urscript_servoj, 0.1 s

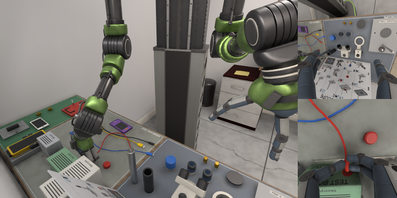R joints -11 -3 68 -38 -83 -55, 387 -230 30, 5 -1 -100, 20 98 0, 3, tips 0 -13 128, 12 6 130, -12 10 130. L joints 15 -19 131 -18 -97 -127, 329 281 299, -5 -30 -95, 31 90 -30, 126, tips 0 75 145, 12 -74 147, -12 -74 147. Torso joints 824. Base. Camera 700 222 569, -78 -40 -48, -43 90 -5
servoj([-0.1995, -0.0507, 1.1941, -0.6614, -1.4450, -0.9644]) # right
rq_move(248) # right
set_thumb([0.000, -0.013, 0.128]) # right
set_index([0.012, 0.006, 0.130]) # right
set_middle([-0.012, 0.010, 0.130]) # right
servoj([0.2561, -0.3303, 2.2892, -0.3071, -1.6913, -2.2083]) # left
rq_move(0) # left
set_thumb([0.000, 0.075, 0.145]) # left
set_index([0.012, -0.074, 0.147]) # left
set_middle([-0.012, -0.074, 0.147]) # left
set_torso([0.824])
set_base([0.000, 0.000, 0.0000])

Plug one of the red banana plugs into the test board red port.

servoj([-0.1965, -0.0440, 1.1898, -0.6631, -1.4416, -0.9658]) # right
rq_move(255) # right
set_thumb([0.000, -0.009, 0.126]) # right
set_index([0.012, 0.002, 0.128]) # right
set_middle([-0.012, 0.007, 0.129]) # right
servoj([0.2555, -0.3293, 2.2882, -0.3073, -1.6918, -2.2079]) # left
set_base([0.000, 0.000, 0.0002])
